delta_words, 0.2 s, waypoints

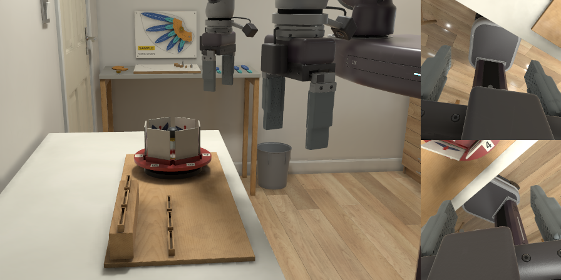R 23 204 1194, 0 100 0, 44 0 90, 94. L 113 170 635, 0 100 0, -41 0 91, 94. Base. Camera 444, 0 28 96, 100 -1 0

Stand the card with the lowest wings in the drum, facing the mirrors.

done
